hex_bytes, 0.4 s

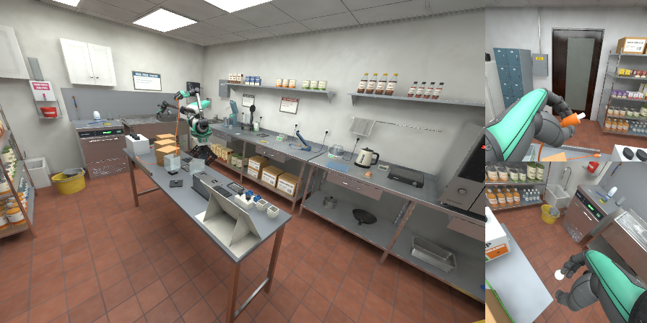R -1058 485 2384, 11 97 -19, -93 17 33, 31, tips 15 24 124, 24 70 125, 6 70 125, -10 41 66, -21 39 60. L -651 158 1866, -75 66 1, 31 34 89, 16, tips 14 -31 124, 23 -61 125, 6 -62 125, -10 -43 56, -22 -42 51. Base. Camera 1679, 4 38 92, 100 -9 0

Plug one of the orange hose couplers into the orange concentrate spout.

800800800800800800AC180080080080080080080080080080080080080080080086B8087B57FF83C7FBFD4800800800800800800800800800800800800800800800800800800
